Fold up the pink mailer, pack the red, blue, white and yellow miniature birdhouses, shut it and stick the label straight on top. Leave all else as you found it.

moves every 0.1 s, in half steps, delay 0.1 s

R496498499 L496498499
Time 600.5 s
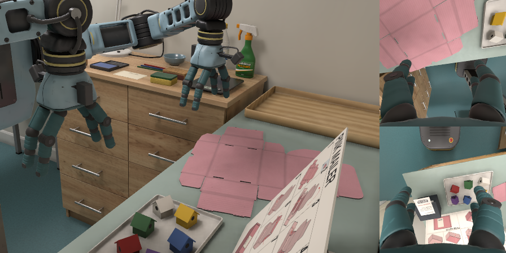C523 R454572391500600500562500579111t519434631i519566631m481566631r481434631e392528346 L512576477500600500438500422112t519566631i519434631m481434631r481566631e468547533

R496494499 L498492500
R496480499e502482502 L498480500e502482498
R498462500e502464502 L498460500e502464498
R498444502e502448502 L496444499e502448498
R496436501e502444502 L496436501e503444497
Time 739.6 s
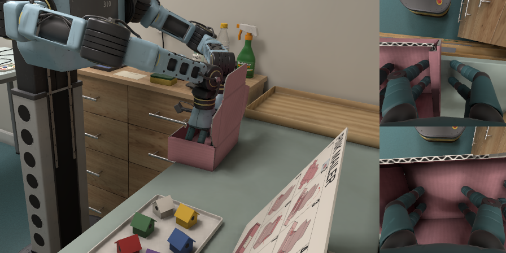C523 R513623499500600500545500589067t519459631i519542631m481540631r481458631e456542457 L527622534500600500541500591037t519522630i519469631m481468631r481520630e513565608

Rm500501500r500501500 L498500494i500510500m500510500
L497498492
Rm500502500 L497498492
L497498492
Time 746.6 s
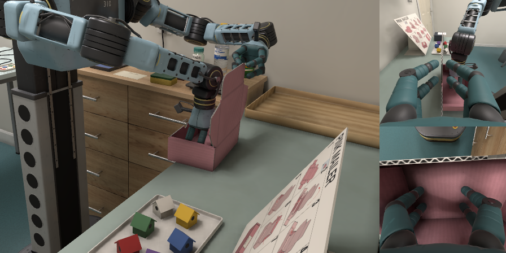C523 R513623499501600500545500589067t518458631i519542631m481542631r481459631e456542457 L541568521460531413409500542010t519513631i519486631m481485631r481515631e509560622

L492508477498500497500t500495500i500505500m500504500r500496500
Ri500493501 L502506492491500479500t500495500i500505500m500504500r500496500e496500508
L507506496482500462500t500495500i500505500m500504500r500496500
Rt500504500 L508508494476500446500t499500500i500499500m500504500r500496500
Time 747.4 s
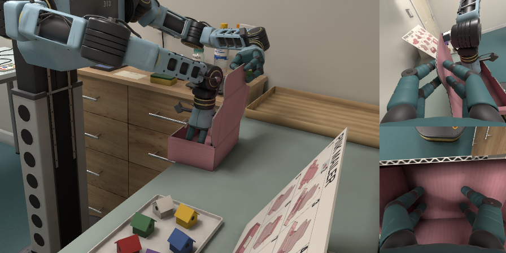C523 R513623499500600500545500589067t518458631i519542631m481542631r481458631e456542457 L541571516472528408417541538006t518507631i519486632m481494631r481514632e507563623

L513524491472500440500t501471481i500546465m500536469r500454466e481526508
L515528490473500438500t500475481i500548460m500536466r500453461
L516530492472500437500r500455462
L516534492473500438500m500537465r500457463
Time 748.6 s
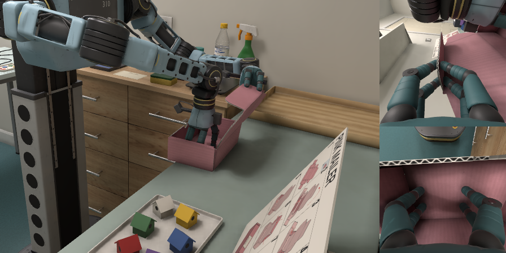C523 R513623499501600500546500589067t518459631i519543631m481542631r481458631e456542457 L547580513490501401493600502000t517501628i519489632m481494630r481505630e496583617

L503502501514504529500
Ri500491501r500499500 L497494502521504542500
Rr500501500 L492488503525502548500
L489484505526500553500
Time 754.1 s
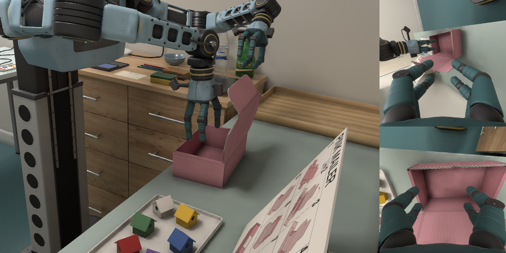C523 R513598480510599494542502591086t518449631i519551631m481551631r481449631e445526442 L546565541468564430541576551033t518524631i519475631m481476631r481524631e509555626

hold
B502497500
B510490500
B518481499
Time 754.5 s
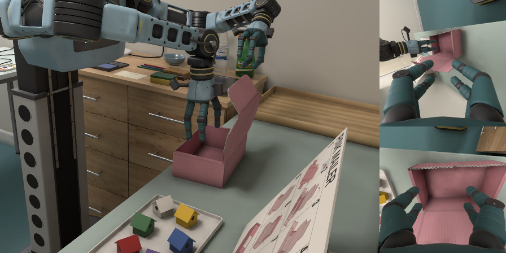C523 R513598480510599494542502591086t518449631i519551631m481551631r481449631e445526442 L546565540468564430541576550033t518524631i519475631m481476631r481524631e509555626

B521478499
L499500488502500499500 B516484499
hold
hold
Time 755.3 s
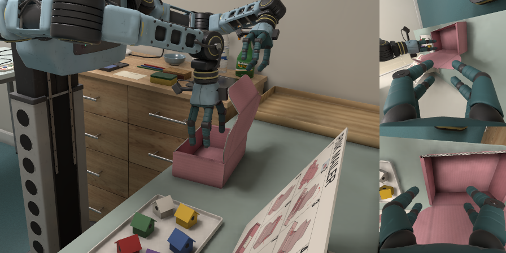C523 R515598470510599493542502591086t518449631i519551631m481551631r481449631e447526432 L549565531468564430542576550033t518524631i519475631m481476631r481524631e512554616

hold
hold
hold
hold
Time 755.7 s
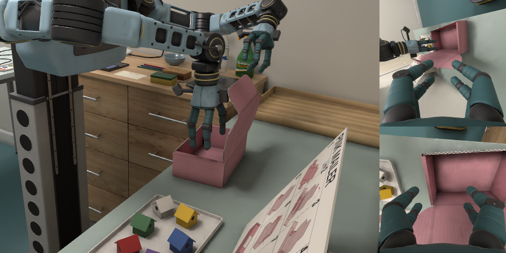C523 R515598469510599494542502591086t518449631i519551631m481551631r481449631e447526432 L549565530468564430542575551033t518524631i519475631m481476631r481524631e512555616

hold
hold
hold
R472500451500496500500t500512500i500488500m500488500r500511500
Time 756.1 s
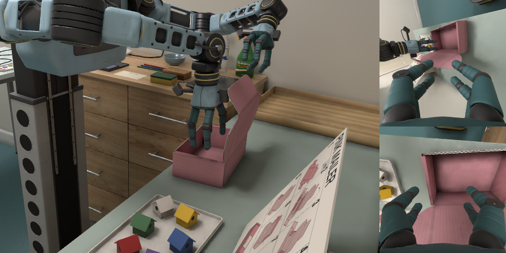C523 R515598469509599494542502591086t518449631i519551631m481551631r481449631e447526432 L549565530468564431542575551033t518524631i519475631m481476631r481524631e512555616

R448502400500492500500
R426504357501488502500t500512500i500488500m500488500r500511500e399502418
R417506344503488501500t500505500i500495500m500496500r500504500e384502421
R417506344501488502500t500503500i500496500m500496500r500504500e386504434
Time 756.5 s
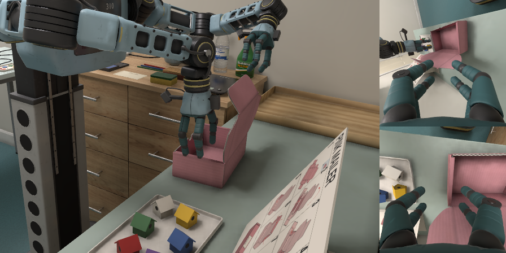C523 R508599454510599495538501593063t518461631i519540631m481540631r481459631e438526423 L549565530468564430542575551033t518524631i519475631m481476631r481524631e512555616

R418506346501488502500t500503500i500495500m500495500r500505500e387508446
R418506346499488503500t500510499i500485498m500485498r500515498e390510458
R417506344499488503500t500503500i500495500m500495500r500504500
R417506344499488503500t500498500i500502500m500502500r500499500
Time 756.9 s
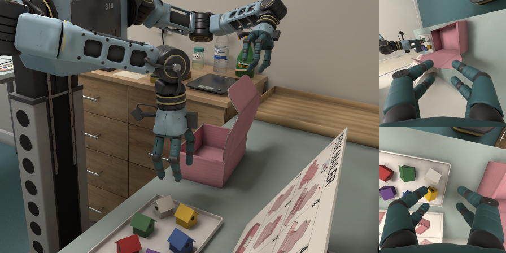C523 R494600428510599496531500595048t518467631i519532631m481532631r481467631e419527413 L549565530468564430542575551033t518524631i519475631m481476631r481524631e512555616

R417506344501488502500
R417506344501488502500r500496500e428512490
R422506352501488502500
R443504394499492503500
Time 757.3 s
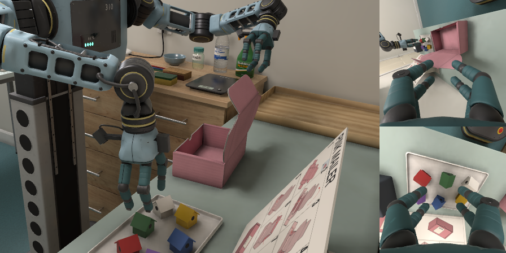C523 R481601402509600498524499597056t518463631i519536631m481536631r481464631e402530410 L549565529468564430542575551033t518524631i519475631m481476631r481524631e512555616

hold
hold
hold
hold
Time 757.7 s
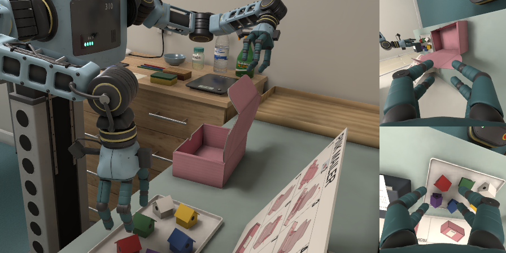C523 R476602392509600499521499598057t518463631i519536631m481536631r481463631e398531409 L549565529468564431542575551033t518524631i519475631m481476631r481524631e512555616

hold
R497498499
R497504499t500505500i500495500m500495500r500505500
R500528500
R501556502t500505500i500495500m500495500r500505500
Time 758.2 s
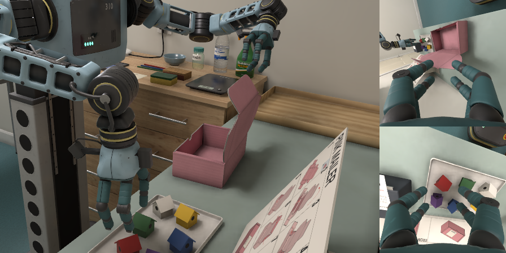C523 R476602392508600498522500598053t518465631i519535631m481535631r481465631e398531409 L549565529468564431542575551033t518524631i519475631m481476631r481524631e512555616

R501572502t500505500i500495500m500495500r500505500
R498572501t500505500i500495500m500495500r500505500
R497568502t500505500i500495500m500495500r500505500
R497560502499500498500t500505500i500495500m500495500r500505500
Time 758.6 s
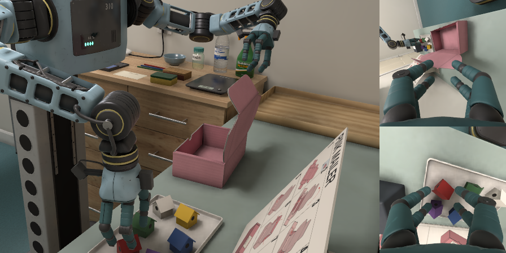C523 R476613392508600499522500598042t518471631i519529631m481529631r481470631e400534409 L549565529468564431542575551033t518524631i519475631m481476631r481524631e512555616

R497542502t500505500i500495500m500495500r500505500
R498522501t500505500i500495500m500495500r500505500
Rt500505500i500495500m500495500r500505500
Rt500505500i500495500m500495500r500505500
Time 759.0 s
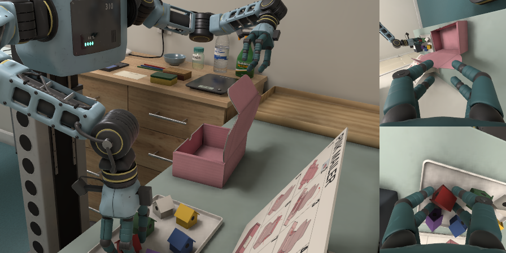C523 R476620392508600498522500598030t518477631i519524631m481524631r481476631e402537409 L549565529468564431542575551033t518524631i519475631m481476631r481524631e512555616

Rt500505500i500495500m500495500r500505500
Rt500505500i500495500m500495500r500505500
Rt500505500i500495500m500495500r500505500
Rt500505500i500501500m500495500r500500499
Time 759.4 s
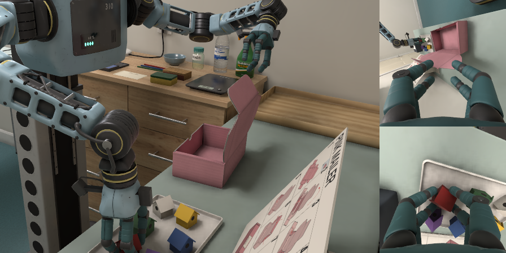C523 R476620392509600498522500598020t518483631i519519631m481518631r481480631e402537409 L549565529468564431542575551033t518524631i519475631m481476631r481524631e512555616

Rt500505500i500501500m500495500r500499500
Rt500505500m500495500
Rt500501499i500496499m500498499r500503499
Rt500504497i500488496m500492496r500510497
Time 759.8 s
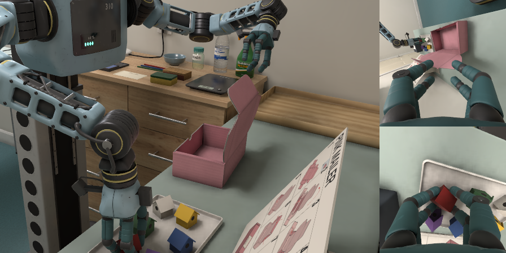C523 R476620392509600498522500598016t519488631i519521632m481514632r481479631e402537409 L549565529468564431542575551033t518524631i519475631m481476631r481524631e512555616

Rt500509496i500481493m500485493r500517494
Rt500512495i500480492m500481491r500520492
Ri500485494
Rm500484493
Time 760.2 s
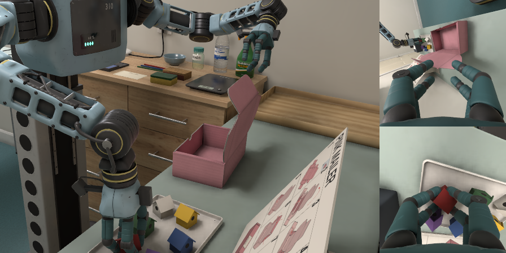C523 R476620392509600498522500598008t519490630i519514630m481512630r481483630e402537409 L549565529468564431542575551033t518524631i519475631m481476631r481524631e512555616

R499500503r500517493
hold
hold
R499456503e494482499
R501412504e484468501
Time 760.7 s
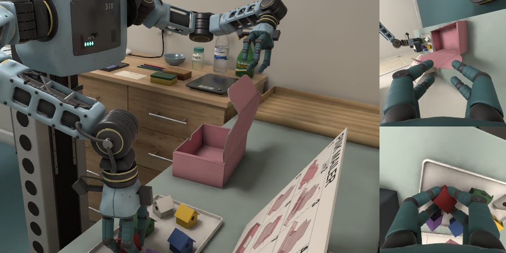C523 R476620392509600498522500598008t519490630i519514630m481512630r481484630e402537409 L549565529468564431542575551033t518524631i519475631m481476631r481524631e512555616

R507376517r500514494
R514376539499502498500
R532406577499504498500
R550444614499508496500
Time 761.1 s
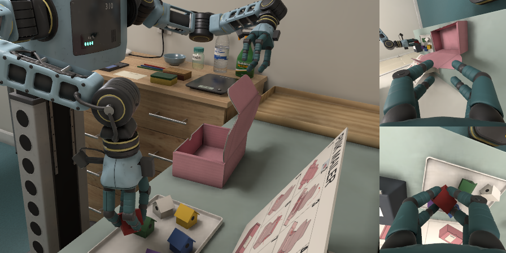C523 R477604394509600498522500598008t519490630i519514630m481511630r481485630e399532409 L549565529468564431542575551033t518524631i519475631m481476631r481524631e512555616

R562476639499510496500e557480505
R567490650499510496500e569478509
R566496653499510496500
R566498656499510496500
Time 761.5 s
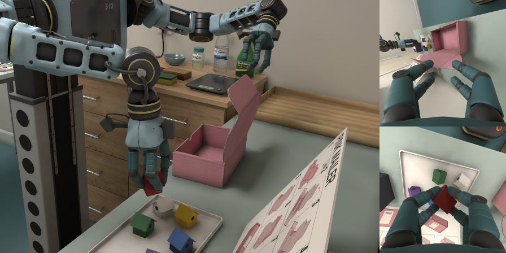C523 R487597414511599496527501596008t519490630i519514630m481511630r481485630e405528410 L549565529468564431542575551033t518524631i519475631m481476631r481524631e512555616

R566498653500508493500
R569500649500508493500
R571500645501506494500e612490548
R573500641501506494500
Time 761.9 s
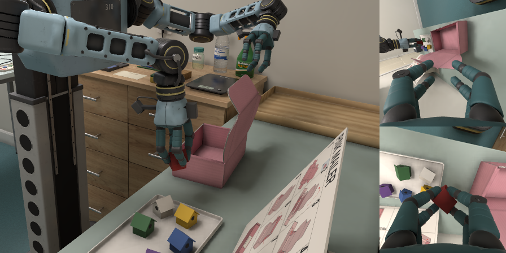C523 R498597439514599494532501595008t519490630i519514630m481511630r481485630e421526414 L549565530468565431542575551033t518524631i519475631m481476631r481524631e512555616

R576498639501504494500
R577498636501504494500
R577498636499504496500e603504590
R577498636499504496500i501486494m501484492r501514494e600508602
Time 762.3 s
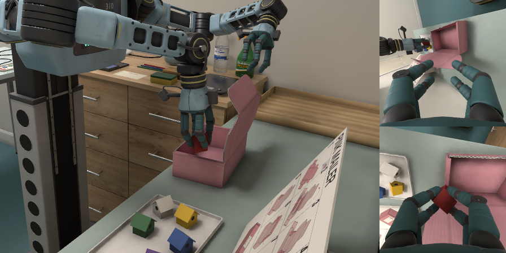C523 R511597462515599493535501594008t519490630i519514630m481511630r481485630e440526425 L549565530468564431542575551033t518524631i519475631m481476631r481524631e512555616

R579500635499506496500e592512612
R574508628e580518615
R560534600
R541566564501502494500
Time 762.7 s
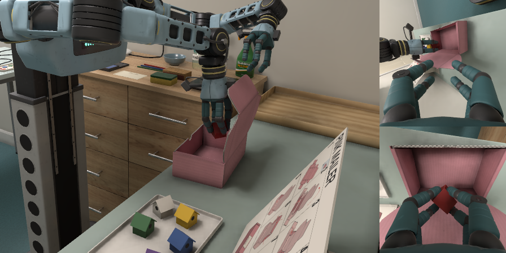C523 R524598484516598492538501593008t519490630i519514630m481511630r481485630e456527443 L549565530468564431542575551033t518524631i519475631m481476631r481524631e512555616

R525594529
R513604508t499510495i501486494m501484492r501514494
R504592499i501486494m501484492r501514494
R501570497i501486494m501484492r501514494
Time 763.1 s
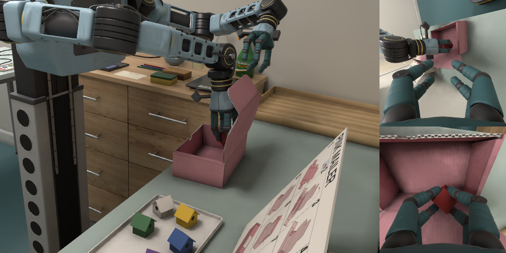C523 R530610493517598492539501592008t519490630i519514630m481511630r481485630e461535453 L549565530468564431542575551033t518524631i519475631m481476631r481524631e512555616

R498542497i501486495m501484493r501514495
Ri501486495m501484493r501514495
Ri501486495m501484492r501514495
Ri501486495m501484492r501514495
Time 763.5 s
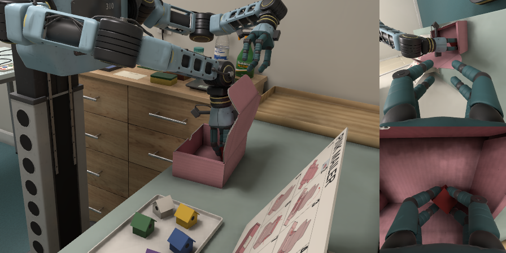C523 R530620493518598492539500592008t519490630i519514630m481511630r481485630e462541454 L549565530468564430542575551033t518524631i519475631m481476631r481524631e512555616

Ri501486495m501484492r501514495
Ri501486495m501484492r501514495
Ri502486494m501484492r502514494
Ri502486494m502484492r502514494
Ri502486494m502484492r502514494
R496498498i502486495m502484492r502514495
Ri502486495m502484492r502514495
Rt498510496i502486495m502484492r502514495
Ri502486494m502484491r502514494
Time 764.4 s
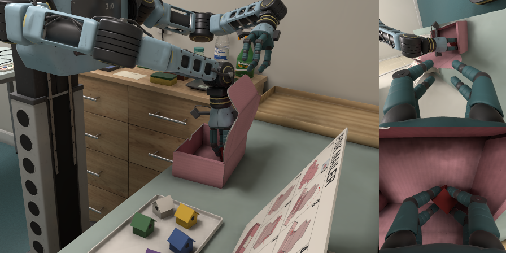C523 R530620492518598492539500592008t519490630i519514630m481511630r481485630e462541454 L549565530468564430542575551033t518524631i519475631m481476631r481524631e512555616

Ri502486494m502484491r502514494
Ri502486495m502484492r502514494
Ri502487495m502484492r502514494
Rt500505498i501493498m501492497r501507498
Rt500499500i500500499m500499500r500499500
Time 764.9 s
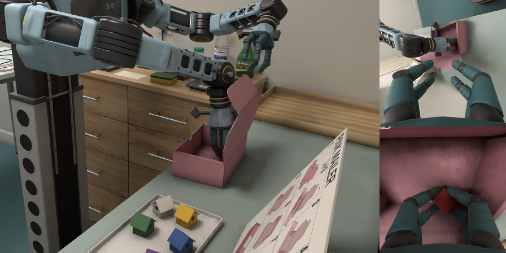C523 R530620492518598492539500592008t519490630i519514630m481511630r481485630e462541454 L549565530468564430542575551033t518524631i519475631m481476631r481524631e512555616

Rt500498500i500502500m500502500r500498500
Rt500496500i500504500m500504500r500496500
Rt499488500i500511500m500512500r500489500
Rt499473500i500526500m500526500r500474500
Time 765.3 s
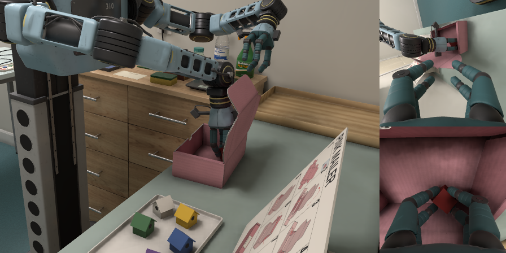C523 R530620492518598492539500592013t519487630i519516630m481514630r481483630e462541454 L549565530468564430542575551033t518524631i519475631m481476631r481524631e512555616

Ri500521501r500480501
Rt500486500i500513500m500515500r500489500
Rt500497500i500503500m500505500r500498500
hold
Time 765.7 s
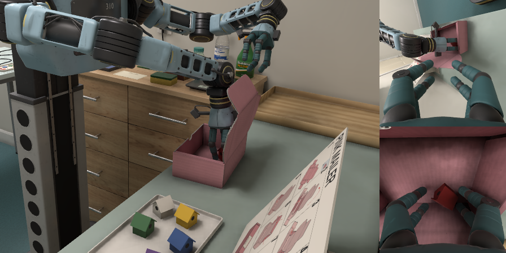C523 R530620492518598492539500592059t518462630i519537631m481536631r481463631e462541454 L549565530468564430542575551033t518524631i519475631m481476631r481524631e512555616

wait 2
R496476501e503486501
R493434500e498458489
R486396497500502500500
R477378487501504502500
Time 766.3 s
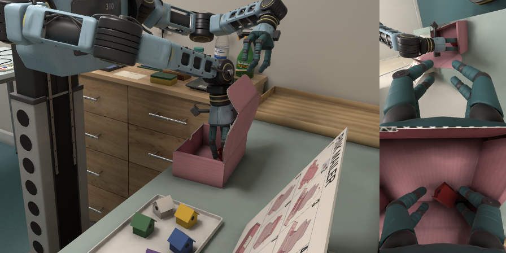C523 R530616492518598492539500592058t518463631i519537631m481537631r481463631e461538453 L549565530468564431542575551033t518524631i519475631m481476631r481524631e512555616

R462396458501512502500
R445432419502522503500e452456421
R430468385502530503500e436470405
R421490368504536502500e423480400
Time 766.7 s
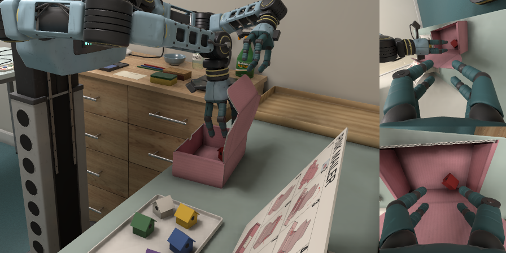C523 R525599487518598492544500590058t518463631i519537631m481537631r481463631e457528444 L549565530468564430542576550033t518524631i519475631m481476631r481524631e512554616

R417498363502538503500e414484404
R415500362503538505500
R419500362503540505500
R423500357503542505500
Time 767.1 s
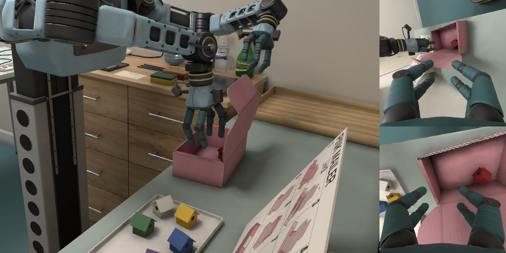C523 R513598465515598490561498579058t518463631i519537631m481537631r481463631e443525428 L549565530468564430542575551033t518524631i519475631m481476631r481524631e512555616

R435502353503548505500e412506444
R452504349503554505500e423506458
R470508351503558505500e449506474
R487510355503562505500
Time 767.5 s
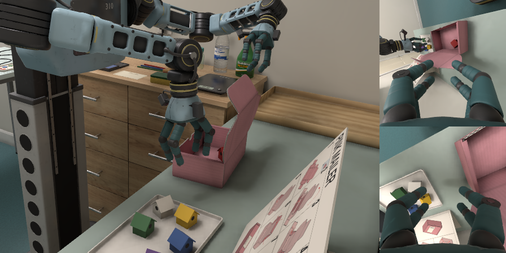C523 R502598441511599490579498561058t518463631i519537631m481537631r481463631e428526417 L549565530468564430542575551033t518524631i519475631m481476631r481524631e512555616

R496508358502562503500
R500508360504564502500
R501508362504562502500
R501510362504562502500
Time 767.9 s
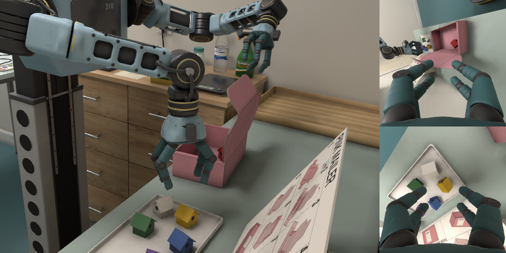C523 R501600418504599490595499530058t518463631i519537631m481537631r481463631e423528415 L549565530468564430542575551033t518524631i519475631m481476631r481524631e512555616

R501508386502552503500
R498504429
hold
R498498494497504499500
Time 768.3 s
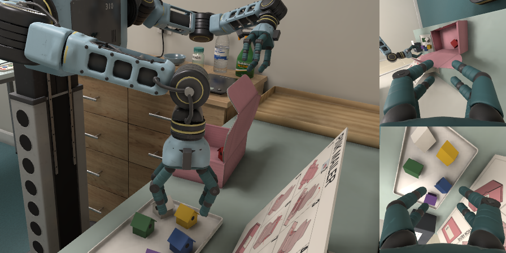C523 R501601398499600492600501500058t518463631i519537631m481537631r481463631e427531416 L549565529468565431542575551033t518524631i519475631m481476631r481524631e512555616

hold
hold
R499530498t500505500i500495500m500495500r500505500e511510505
R498558497499500498500e511520505
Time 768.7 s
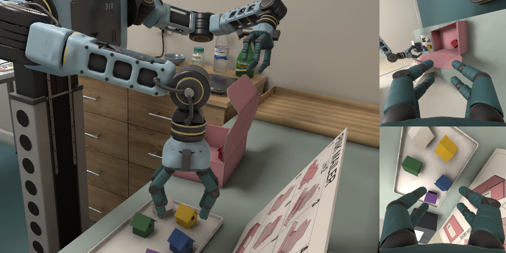C523 R501601397499600491600501498058t518463631i519537631m481537631r481463631e427532416 L549565530468564431542575551033t518524631i519475631m481476631r481524631e512555616

R497576495t500505500i500495500m500495500r500505500e516530506
R498574497t500505500i500495500m500495500r500505500e517532508
R497568499t500505500i500495500m500495500r500505500
R498562501t500505500i500495500m500495500r500505500
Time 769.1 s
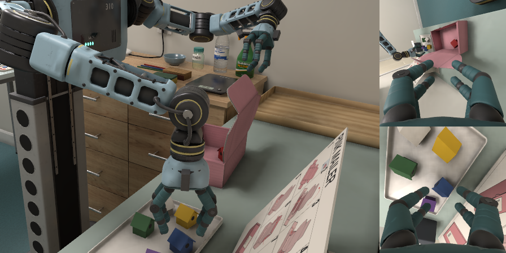C523 R501612397499600491600500498048t518468631i519532631m481532631r481468631e429535417 L549565529468564431542575551033t518524631i519475631m481476631r481524631e512555616

R497544502t500505500i500495500m500495500r500505500
Rt500504500i500495500m500495500r500505500
Rt500504500i500495500m500495500r500505500
Rt500504500i500495500m500495500r500505500
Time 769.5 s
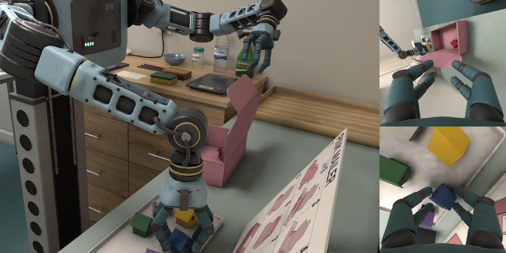C523 R501620397500600491600500498036t518474631i519527631m481527631r481473631e430539418 L549565530468564431542575551033t518524631i519475631m481476631r481524631e512555616

Rt500504500i500496500m500495500r500505500
Rt500504500i500496500m500495500r500505500
Rt500504500i500496500m500495500r500505500
Rt500504500i500496500m500495500r500505500
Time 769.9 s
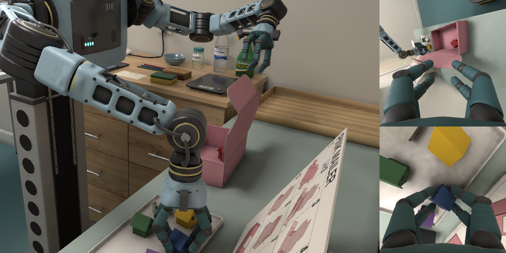C523 R501620397500600491600500498026t518479631i519522631m481521631r481479631e430539418 L549565530468564431542575551033t518524631i519475631m481476631r481524631e512555616

Rt500504500i500501500m500495500r500499500
Rt500504500i500501500m500495500r500499500
Rt500504500m500495500
Rt500504500m500495500
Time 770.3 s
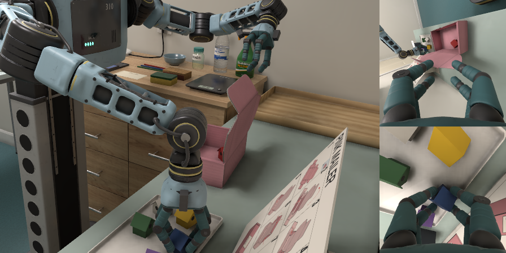C523 R501620397500600491600500498021t518484631i519522631m481515631r481480631e430539418 L549565530468564431542575551033t518524631i519475631m481476631r481524631e512555616

Rt500504500m500495500
Rt500503499i500493498m500494498r500507498
Rt500507496i500485495m500487494r500515495
Rt500511494i500480492m500482490r500520492
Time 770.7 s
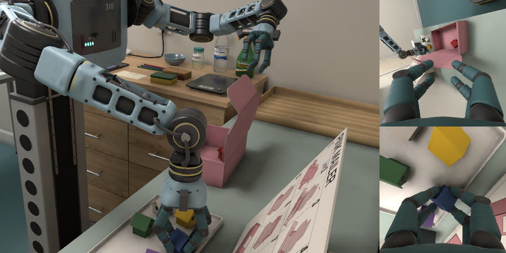C523 R501620397500600491600500498018t518487631i519521631m481512631r481480631e430539418 L549565530468564431542575551033t518524631i519475631m481476631r481524631e512555616

Ri500483494m500483491
R499500503i500487495
Rr500516494
hold
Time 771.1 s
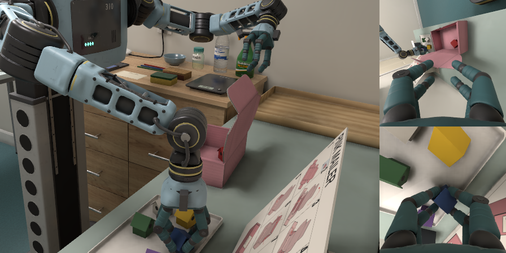C523 R501620397500600491600500498011t519489629i519516629m481510630r481484630e430539418 L549565530468564431542575551033t518524631i519475631m481476631r481524631e512555616

hold
R497452499
R497408502
R496372519500492500500
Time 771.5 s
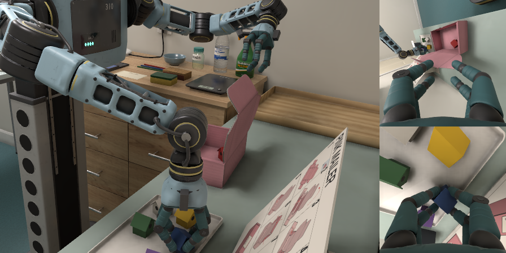C523 R501619397500600491600500498011t519489629i519516629m481510630r481484630e430539418 L549565529468564431542575551033t518524631i519475631m481476631r481524631e512555616

R494374545500480500500e472438490
R494406584499464498500e473446492
R492446614496450498500
R492478635496440498500
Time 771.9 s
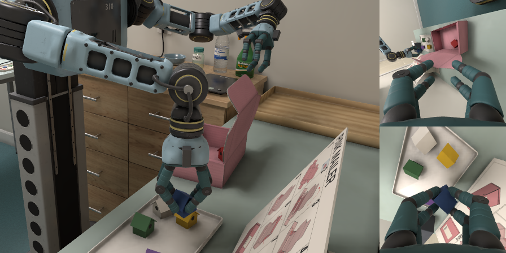C523 R501600403502600490600499507011t519489629i519516629m481510630r481484630e425529415 L549565530468564431542575551033t518524631i519475631m481476631r481524631e512555616

R493492644496436498500
R495498648496434498500
R499498650496434498500e525488512
R514500650496432498500e547486524
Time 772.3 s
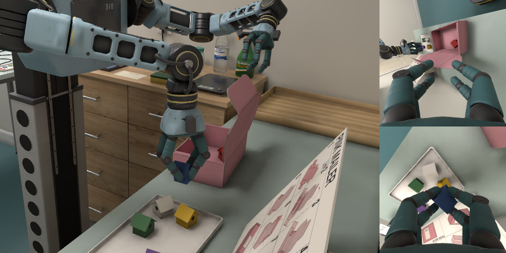C523 R500597425507599489591498541011t519489629i519516629m481510630r481484630e423526415 L549565530468564431542575551033t518524631i519475631m481476631r481524631e512555616

R530498649496434498500
R554500645496436498500
R572500640496440498500
R581500636498444497500
